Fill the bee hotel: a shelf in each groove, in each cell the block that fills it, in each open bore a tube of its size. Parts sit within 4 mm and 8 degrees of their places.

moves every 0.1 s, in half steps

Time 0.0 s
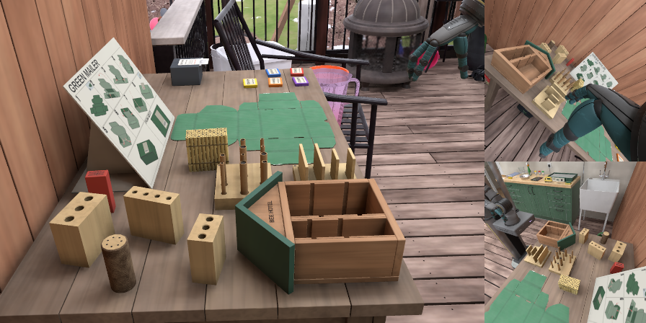C530 R595572461500600500400500502081t513490603i518589604m503590605e684531418

R498500500
E494510
E480533
E466557
E459568
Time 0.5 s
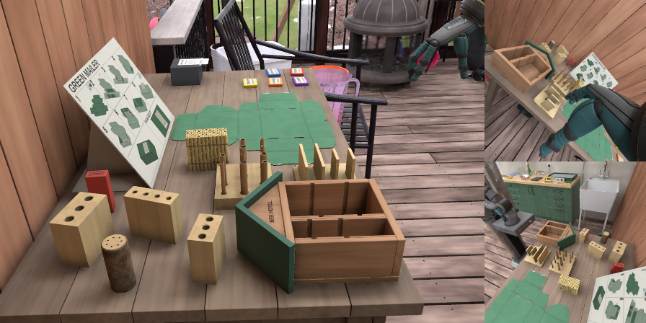C530 R595572461500600500400500502081t513490603i518589604m503590605e684531418

E467556
hold
hold
hold
hold
hold
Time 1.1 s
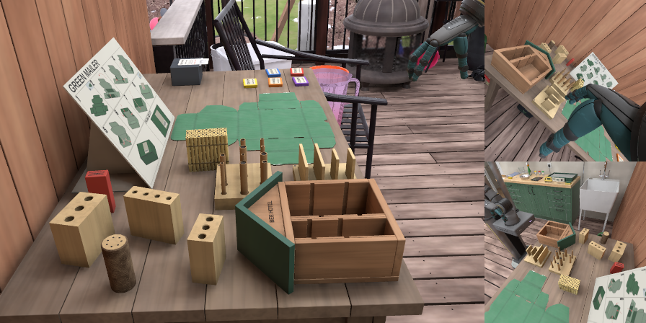C530 R595572461500600500400500502081t513490603i518589604m503590605e684531418

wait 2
Rt500499500i500502500
Rt500493497i500508496m500505498
Rt500486493i500514492m500512493
Rt499484489i500519487m500517488
Rt500486490m500512491
Rt500492492i500510491m500510492
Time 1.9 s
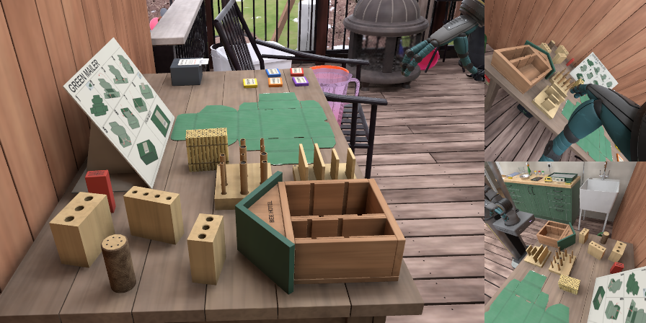C530 R595572461500600500400500502081t512471592i518607593m503606594e684531418

Ri500504496
hold
Ri500498501m500500501
R482498503t500505505i500492506m500493506
R459496508t500510508i500487509m500488509
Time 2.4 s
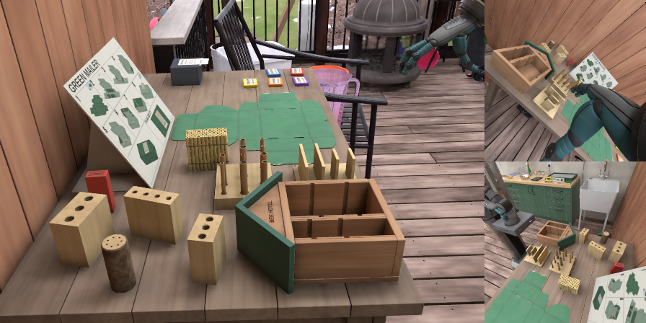C530 R593572462500600500400500502081t512472592i518605594m503606595e683531418

R427492512t500511509i500487509m500487509
R401492515500498500500i500488508m500487508
R385492518t501505503i500489507m500487506
R379496519500498500500t500504502i500487504m500487503
R385496518t500506503i500487502m500488501
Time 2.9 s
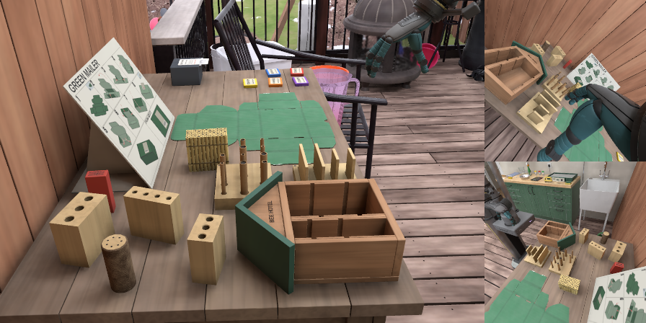C530 R572571465501600499400501501081t513483600i518585605m503585605e662525420

R395496514502498502500t500508504m500488500e314502424
R405498512t500509503i500491500m500488500e335520438
R423514513t500512502i500488500m500488500
R443524513t500513501i500487500m500488500
R469520508t500511500i500487500m500488500
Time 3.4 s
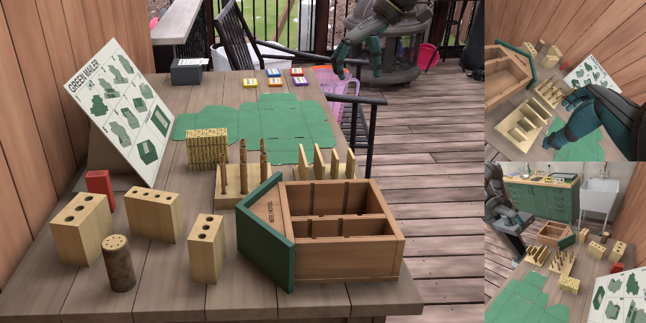C530 R554573468501600500400501500054t513500605i518567605m503567605e630527410

R487510505t500510499i500488500m500488500
Rt500511500i500488500m500488500
Rt500512500i500495500m500495500
Rt500512500i500495500m500495500
Rt500511500i500497500
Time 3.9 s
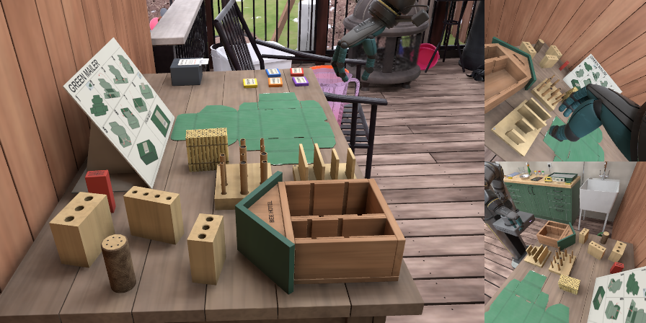C530 R553573468500600500400500500025t513516604i518554605m503554605e628528410

Rt500511500
R500506500t501507499i500494499m500497499e498508500
R500518500t500501500i500499500m500499500e498520500
R500534500t500501500e498536500
R498548500t501511497i500495498m500497499e500546500
